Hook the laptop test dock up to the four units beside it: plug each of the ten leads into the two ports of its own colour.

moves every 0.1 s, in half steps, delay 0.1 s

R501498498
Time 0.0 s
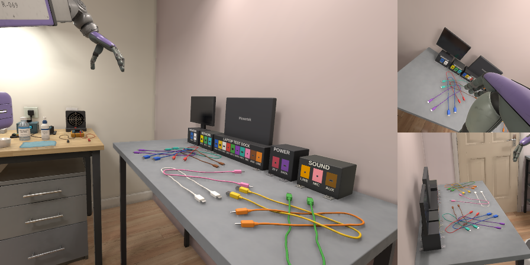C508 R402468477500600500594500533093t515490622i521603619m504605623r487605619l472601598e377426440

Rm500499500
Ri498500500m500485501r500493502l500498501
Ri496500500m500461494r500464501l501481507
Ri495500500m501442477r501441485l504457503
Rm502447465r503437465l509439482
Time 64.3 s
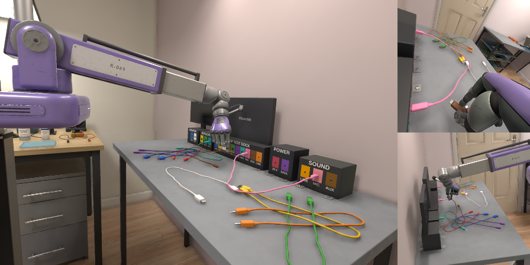C508 R530545452519598501483504401000t515536622i516560622m507533576r492530569l483531560e500490468

R510498487500460500500t501507498
R511498490500460500500i500496499
R509496489500460500500t501506498
R511494490500460500500t501507498
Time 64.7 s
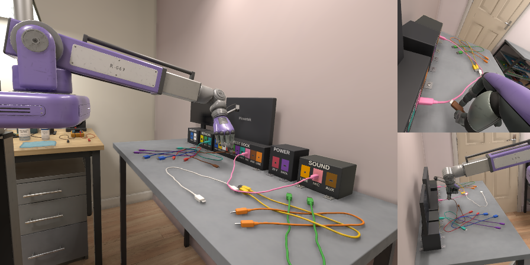C508 R532544450517598506511504401000t515536622i516560622m507533576r492530569l483531561e495490463

R511490490500460500500
R511484490499460497500
R523484498499464497500
R541490514500472500500
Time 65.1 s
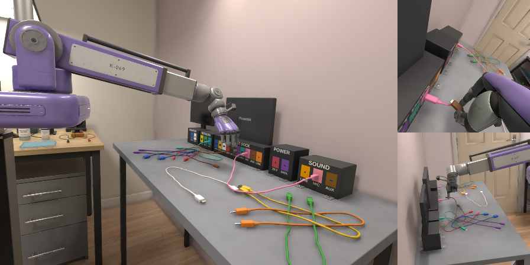C508 R535543449515598510539504408000t515536622i516561622m507533576r492530569l483531561e491488457

R552498523500482500500
R546506524
R532506517
hold
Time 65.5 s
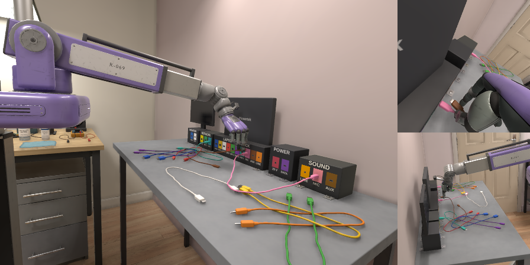C508 R543542452513598512551503414000t516537622i516561622m507533576r492530569l483531561e497488458

hold
hold
hold
hold
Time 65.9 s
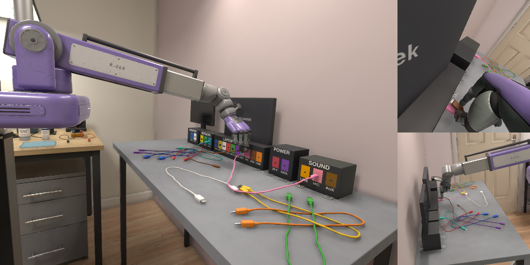C508 R545543454513598512551503414000t516537622i516561622m507533576r492530569l483531561e499489459

R499502497t501505498i501495499m500500501r500500499
R499506497l500500502
R499508497t500504498r499500500
R498508499m500501501
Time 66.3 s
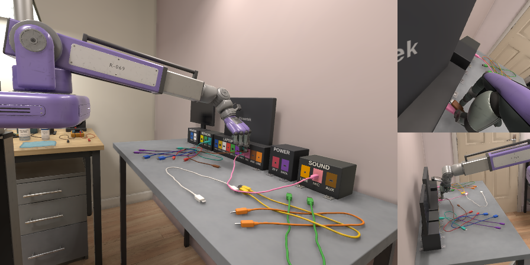C508 R545544453513598512551503414000t516537622i516561622m507533577r492530569l483531562e499489459

R498508499
R498508499
hold
hold
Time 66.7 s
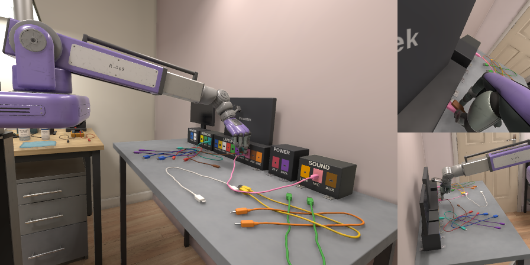C508 R545545453513598512551503414000t516537622i516561622m507534578r491530570l482530562e499491459

hold
R498492496t500508498i501491498r500500499
R491486492t501513495i502486496m500499497r500500496l501501499
R482488479t501512496i502487497m500499496l501500497
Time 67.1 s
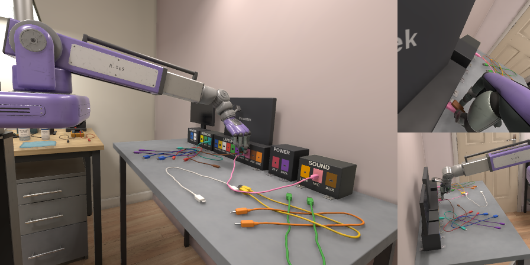C508 R545545453513598512551503414000t516536622i516560622m507534578r491530570l482530562e498490459

R476494466t501508497i501493498m500499496
R485502460i501494499m500499497r500500496
R497508460
R502508466r500500498
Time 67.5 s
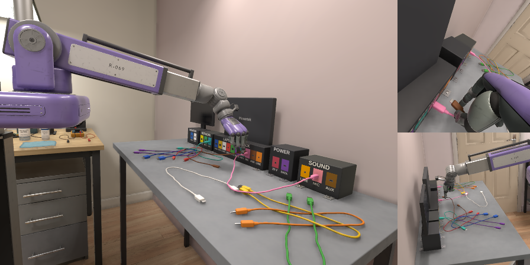C508 R542544447513598512551504414000t516536622i516559622m507533573r492530567l482530559e495489454

R504504474
R502500485
hold
hold
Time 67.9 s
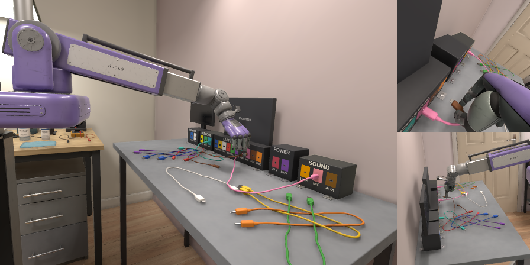C508 R542545443513598512551504414000t516536622i516559622m507532573r492530566l482530559e495491450

hold
R507502504497494501500
R517506511496490500500
R523510517493486500500
R523510517491484499500
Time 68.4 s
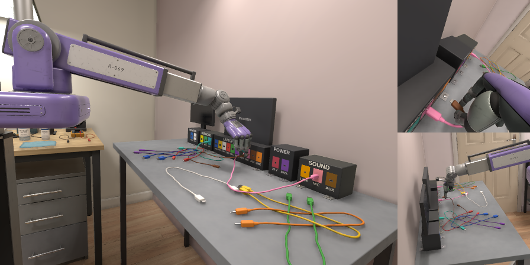C508 R544546444513599510555502417000t516536622i516559622m507532573r492530566l482530559e496491451

R519508512492486497500
R514506508495490497500
R511502505
R510500504
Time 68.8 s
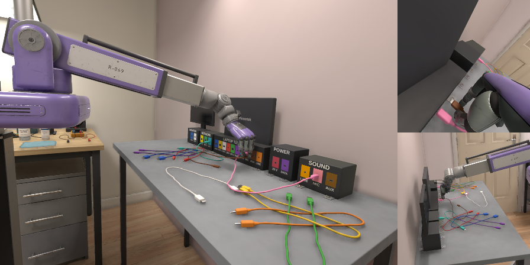C508 R548548447513599507562497422000t516536622i516559622m507532573r492530566l482530559e499494453

R506498501
R503498502
R503498502
R505496503
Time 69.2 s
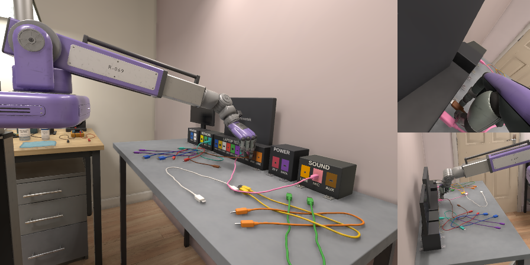C508 R549548448513599507562497422000t515536622i516560622m507532573r492530566l482530559e500494454

Rt501510497i501493498
Rt502511496i501491498m500500499r500500497l501501500
Rt503513495i502489497m500500498l501501499
Rt504514495i502487496
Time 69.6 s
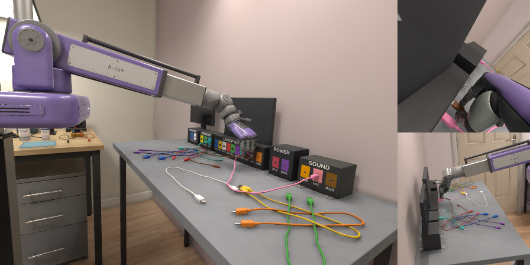C508 R550548448513599506562497422000t514537622i516560622m507532573r492530565l483531558e501494455

Rt504515495i502485496m500500498
R503500502t505521491i504479493l501500500
R504498505t505522490i504478492
R506498506t505523489i503478492
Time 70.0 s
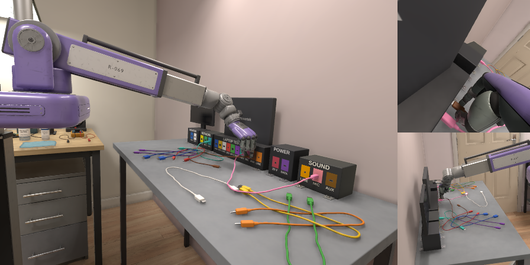C508 R550548448513599506562497422000t514537622i519559622m507532570r492530564l483531557e501494455

R506500509i500478491
hold
Rt510522490i503478492
R502500501498500499500
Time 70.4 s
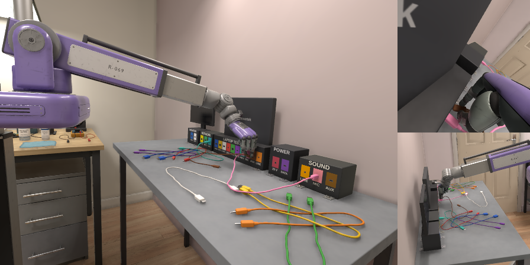C508 R551548449513599506562497422000t511538621i516559622m507532570r492529564l483531557e501494456

hold
hold
R500498500
hold
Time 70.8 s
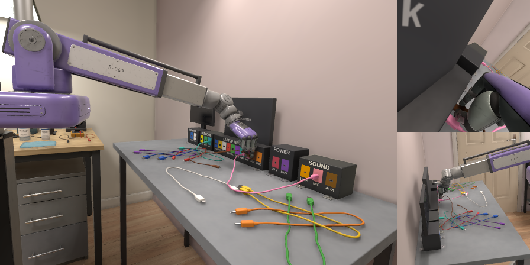C508 R551548449513599506562496422000t517538622i516559622m507532570r492529564l483531557e502494456

hold
hold
hold
Rt502522489i504478492
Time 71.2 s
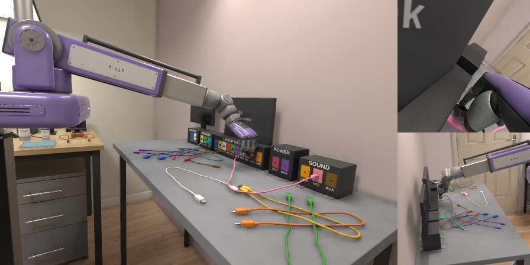C508 R551548449513599506562496422000t518538622i516559622m507532570r492529564l483531557e502494456

hold
hold
Rt501518492i503481494m500500499r500499498
Rt500511495i502489497l501500500
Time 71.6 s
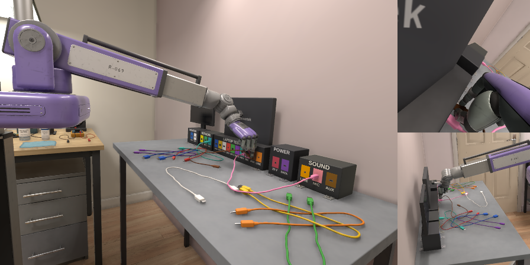C508 R551548449513599506562496422000t518538622i516560622m507532570r492529564l483531557e502494456

Rt499509497i501491498
Rt500512495i502488497
Rt501518492i503483494m500500501
Rt502522490i504479493
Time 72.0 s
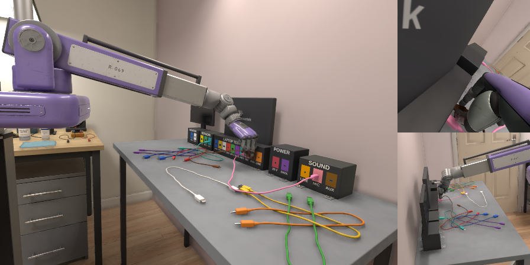C508 R551548449513599506562496422000t517537622i516560622m507532570r492529563l483531556e502494456

R502500501504502498500t501519492i503482494m500501500
R503500502506504494500t501515494i500485495m500500499
R506498501505506496500t505513495
R506498501t508513495i500486496
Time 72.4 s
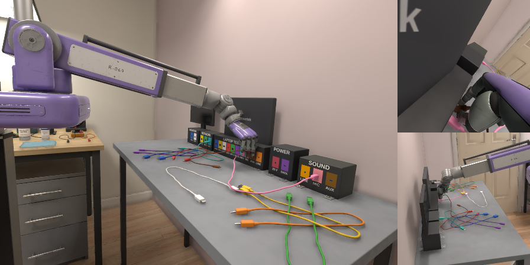C508 R551548450515599508560497420000t512539621i517560622m507533570r492529563l483531556e501494456

R505498503501504498500i502486496
Rt506516493i503483495
R500500500500500500500t504520491i503481493
Rt504523489i504478492
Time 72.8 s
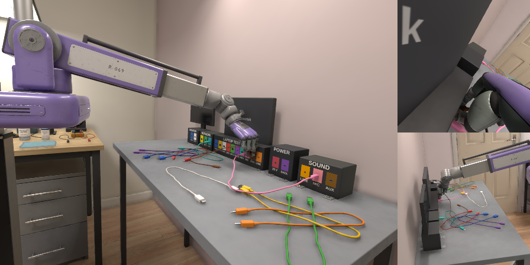C508 R552548450516598508558497419000t517538622i516559622m507532569r492529563l483531556e502494457

Rt504525487i505475490
Rt503523489i505476491
Rt502524488
Rt501515494i503484495
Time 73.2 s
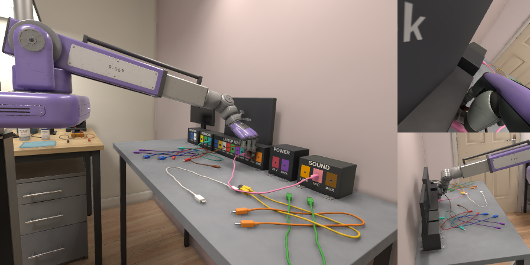C508 R552548450516598508559497419000t518538621i516560622m507532569r492529563l483531556e503495457

Rt500513495i502486496
R497498498t501511496i502488497
R485496490t501510496i502489497
R469494478503502499500t500509497i501490498
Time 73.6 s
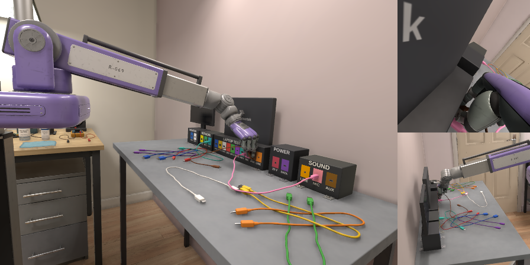C508 R552548450516598508559497419000t517538622i516560622m507532569r492529563l483531556e502495457

R452492468504504500500t500508497i501491498
R443488460506506499500i501492498m500500501
R449488461t500509497i501493499r499500500l501500501
R461490468504504500500m500500502l501500502
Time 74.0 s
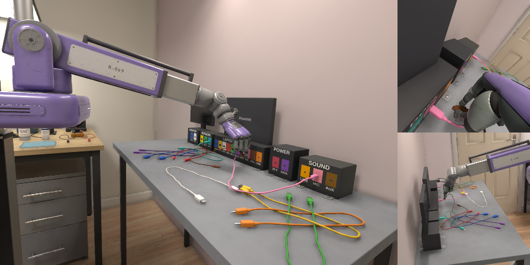C508 R543546444517598510557499418000t517537622i516559622m507532570r492529563l483531556e494493451

R480496483t500508497i501494499
R493498493m500500502r500501500l501500502
Rl501500502
Rt499508497
Rm500500501l501500502
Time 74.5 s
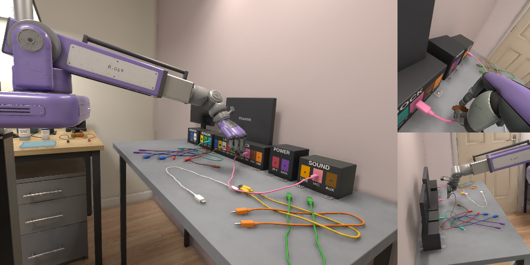C508 R539546441517598511556500417000t517536622i516560622m507532572r492529565l483531558e489492447

R501502494499498502500i500495499r499500500
R509510482496494502500t500507497m500501502l501500502
R515520472492490505500i501496499r499500501l501500503
R517530468490486505500m500501502
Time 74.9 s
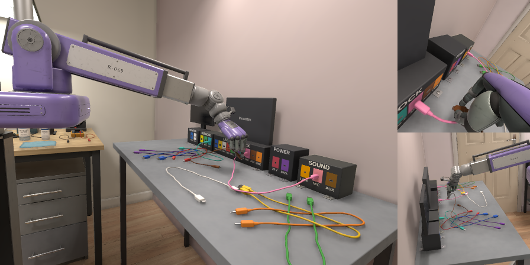C508 R540547440515598511557500418000t516536622i516560622m507532573r492529566l483531559e490492446

R515536472491488504500t500506498m500500502
R508538479493492503500l501501502
R505534489r500501500
R500526496500498500500
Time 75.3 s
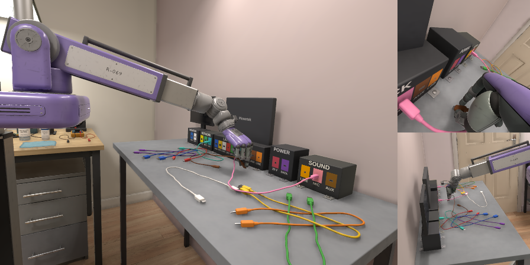C508 R542554434512599506563497423000t516537622i516561622m507533575r492529568l483530560e493498443

R499516497502504501500
R500508500502512504500
R500504500504518505500
R501502498504522505500t500506498i501494499m500500501r500499499
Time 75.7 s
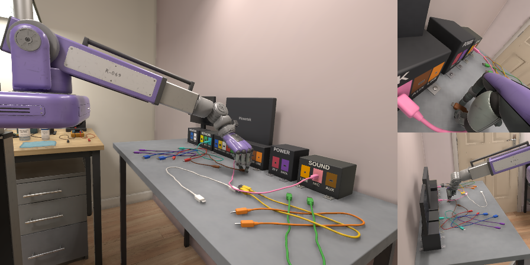C508 R543558434510599506561498421000t516537622i516561622m507533576r492530569l483531561e495502443

R501502498504518505500t501507498i501492498m500500499r500499498
R500502500502510504500i501493498m500500498r500499497l501500499
R500502500t501506498i500494498
R502500501t501505499i500495499m500500499l501500500
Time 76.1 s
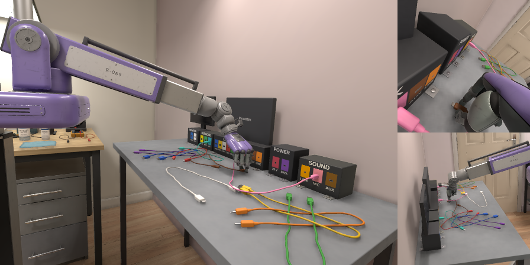C508 R543558434508599507552502414000t515537621i516560622m507533575r492530568l483531561e498501444

R503502499t501508497i501491498
R503504499t502511496i502488497m500500499r500500497l501500500
Rm500500497l500500499
Rr500500496l500500498
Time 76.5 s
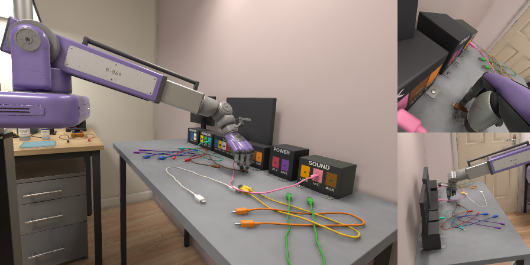C508 R543558434508599507551502414000t515537622i516560622m507533574r492529567l483531560e499501444

hold
hold
R500490500
R499474502
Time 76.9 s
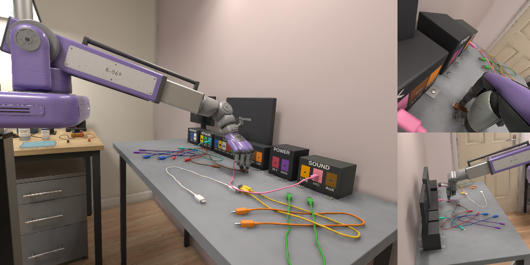C508 R543558434508599507551502414000t515537621i516560622m507533571r492529564l482531557e499501444

R494452510501500498500t501510497i501491498m500499499l501500500
R488440523502500497500t501506498i501495499
R478436547503500495500t500505498i500496499m500500502r499500501l501500503
R476440568506500494500t501506498i501495499m500500504r499500502l501500504
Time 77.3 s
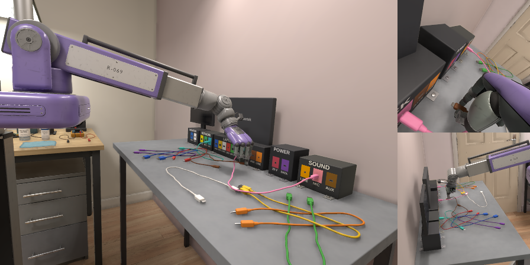C508 R542550436509599508551502414000t516537622i516560622m507532571r492529564l483531557e497494446

R496460575506500494500m500501504r499500503
R520482569505500496500t501508497i501494498r500500501
R535500550504500498500t501509497i501493498m500501500r500500499l501500501
R534504528t501510497i501491498m500500498r500500497l501500499
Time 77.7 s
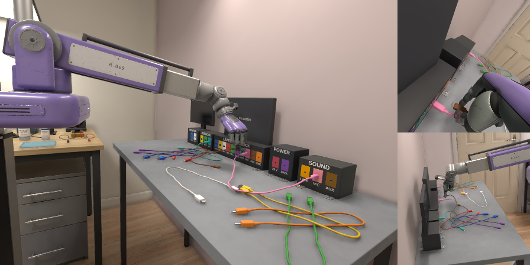C508 R542542450513599511551503414000t516537622i516560622m507533574r492529567l483531560e495488457

R521504511t501511496i501490497m500499497r500500496l501500498
Rt501507498i501493499
Rt501504499i501495499m500500501r499500499l501501501
Rm500500503r499500501l501501503
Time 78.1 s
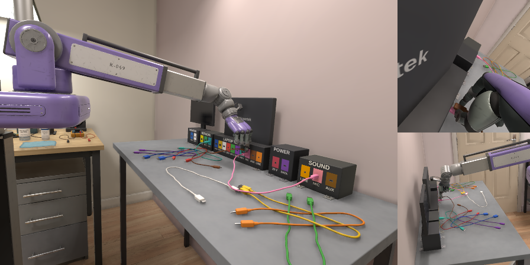C508 R547543455513598512551503414000t516537622i516560622m507533572r492529565l483530558e500489460

Rr499500502
R498498499t500506498m500500503r500500502l501500503
hold
R498500499i500497499m500501502l501500503
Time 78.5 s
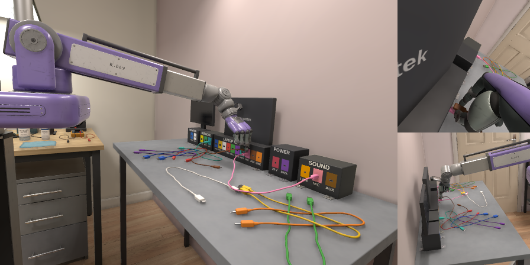C508 R546543455513598512551504414000t516536622i516560622m507533575r492529568l483531560e500489460

R499504497t501505498r500500501
R499506497m500501502
R499508497
R498508499
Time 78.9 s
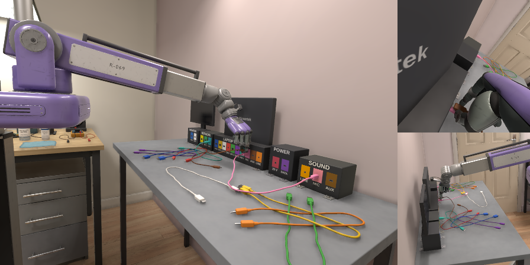C508 R546544455513598512551504414000t515537622i516560622m507533577r492529570l483531562e500489460

R498508499
R498506499
hold
hold
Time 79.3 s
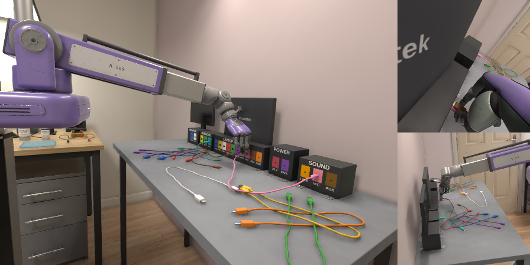C508 R546545455513598512551503414000t516537622i516560622m507534578r492529570l483531562e500491460

R495492497t501507498i501494499
R489484491t501511496i502490497m500499498r499500497l501500499
R480486476m500499496r500500496l501500498
R475494461t500507498i501494499
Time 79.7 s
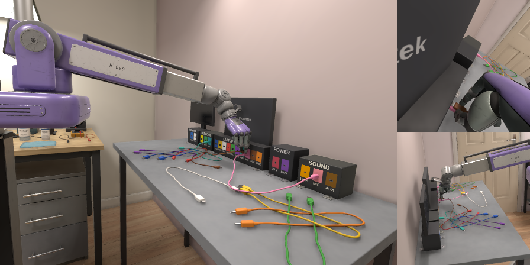C508 R546544454513598512552504414000t516537622i516560622m507534578r492529570l483531562e499490460

R481504455m500500497r500500497
R492508457r499500497
R499508464i501492498
R501504472
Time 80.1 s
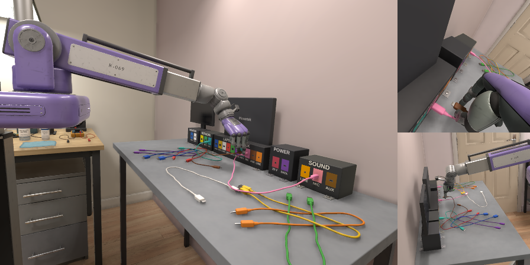C508 R542545446513598512552504414000t515537622i516560622m507533574r492529567l483531560e495490453

hold
R500498496
R499498497
hold
hold
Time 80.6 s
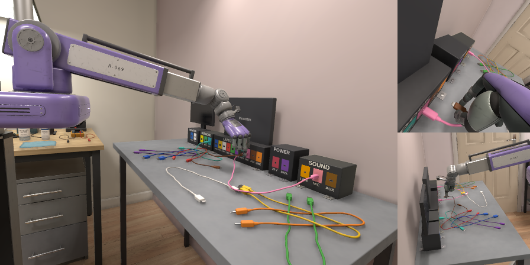C508 R542545443513598512551504414000t515537622i516560622m507533574r492529567l483531559e495490450

R508502505498498496500
R518504513496496491500
R524508518496494488500
R524508518496494488500
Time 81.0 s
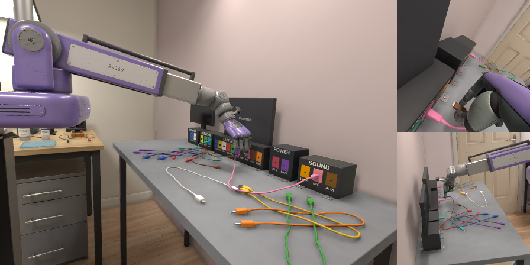C508 R545546445517598511553500415000t515537622i516560622m507533574r492529567l483531559e496492451

R521506515496496491500t501508497i500494499
R516504512497496493500
R510502506
R508500503
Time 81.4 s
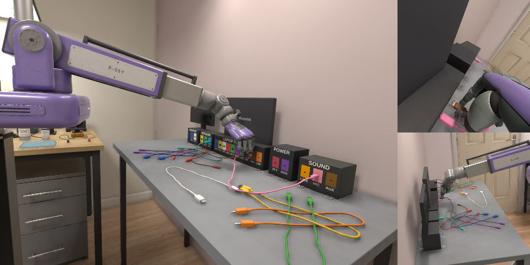C508 R549548448522597509556495417000t516537622i516561622m507533574r492529567l483531559e497495454

R506498501501500498500
R505496503
R505498503
hold
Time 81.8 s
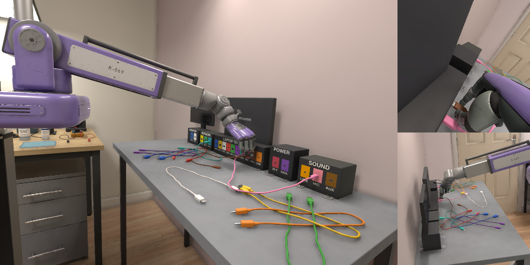C508 R550548448522597509556495417000t516537622i516561622m507533574r492529567l483531559e498495455

R502500501
R502498501t502509497i501492498l501500500
Rt502510496i502490497m500500498r500500497l501500499
Rt502512495i502488497
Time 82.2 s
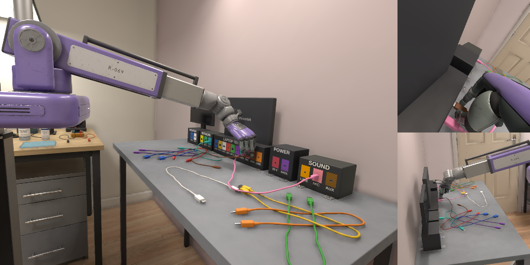C508 R551548449522597509556495417000t515537622i516561622m507533574r492529566l483530559e499495456

Rt502513495i502487497m500499497r500500497l501500499
Rt504520491i504478493m500499499
Rt505528485i506470487
R502500501t505529484
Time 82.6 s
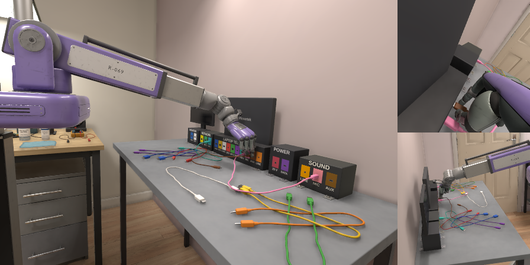C508 R551548448522597509555495417000t516538621i521560622m507532571r492529565l483530557e499495456

R506500506500502500500i500470486m500500499
R506500506t505526487i503474489l501501500
R506500509500504500500t506522489i504478492
R508502510502504501500t508524488i505474490m500500499
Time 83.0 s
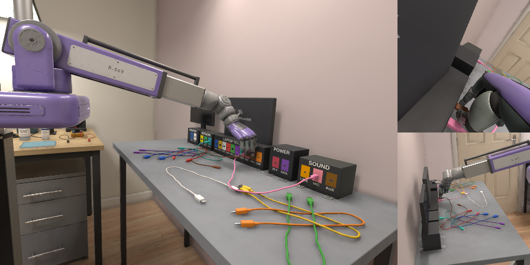C508 R552548449522597508554495416000t513539621i516560622m507532571r492529564l483531557e500495456

R510502511502504501500t508527486i505471488
R509500508t508527485i506469487
hold
R507500504501500498500t509527485
